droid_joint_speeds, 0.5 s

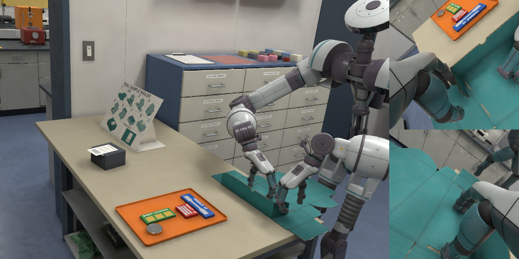R joints 56 33 -63 101 79 -67 -44, 557 20 23, 0 1 -100, -12 99 1, 91, tips 21 2 153, 30 113 154, 6 113 155. L joints 56 56 -60 118 43 -77 53, 583 219 71, -20 2 -98, -98 8 20, 56, tips 21 -21 153, 29 -97 155, 6 -96 155. Torso joints 547. Base. Camera 1571 1039 759, -51 -79 -33, -85 51 9

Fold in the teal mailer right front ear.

[0.00, 0.00, 0.00, 0.00, 0.00, 0.00, 0.00, 0.37, 0.000, 0.000, 0.000, 0.000, 0.000, 0.000, 0.000, 0.000, 0.000, -0.01, -0.20, -0.06, -0.02, -0.30, -0.01, 0.15, 0.54, 0.000, 0.000, 0.000, 0.002, 0.002, -0.002, 0.000, 0.000, 0.000, 0.000, 0.000, 0.000, 0.000]
